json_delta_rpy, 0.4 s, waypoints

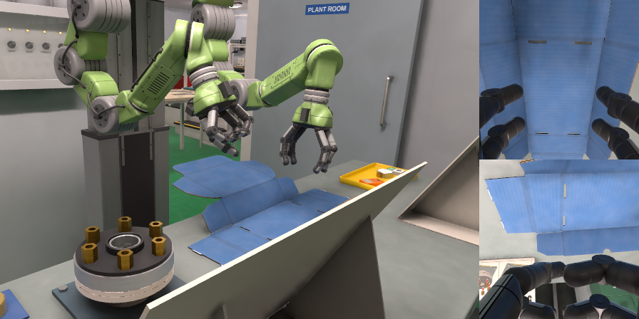R 491 -137 1072, 50 8 -86, -2 100 8, 0, tips 0 0 147, 18 11 108, -18 11 109, -18 -11 108. L 546 68 1015, 0 -14 -99, 100 0 0, 70, tips 18 43 147, 18 -43 147, -18 -43 147, -18 43 147. Base. Camera 999 -721 1269, -62 74 -27, 76 65 5

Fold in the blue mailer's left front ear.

{"right": {"position": {"x": 109.6, "y": -11.5, "z": -44.9}, "rotation": {"roll": 0.3, "pitch": 13.6, "yaw": 0.6}, "thumb": {"thumb_x": -0.1, "thumb_y": -0.3, "thumb_z": 0.4}, "index": {"index_x": 0.0, "index_y": 0.4, "index_z": 0.4}, "middle": {"middle_x": 0.0, "middle_y": 0.1, "middle_z": -0.4}, "ring": {"ring_x": 0.0, "ring_y": -0.1, "ring_z": -0.1}}, "left": {"position": {"x": -0.7, "y": -1.7, "z": -96.6}, "rotation": {"roll": 0.0, "pitch": -0.1, "yaw": 0.0}, "grip": 0.56, "thumb": {"thumb_x": 0.0, "thumb_y": -0.7, "thumb_z": 0.0}, "index": {"index_x": 0.0, "index_y": 0.2, "index_z": 0.0}, "middle": {"middle_x": 0.0, "middle_y": 0.2, "middle_z": 0.0}, "ring": {"ring_x": 0.0, "ring_y": -0.5, "ring_z": 0.0}}, "base": {"forward": -0.2, "left": 0.0, "turn_left": 0.0}}
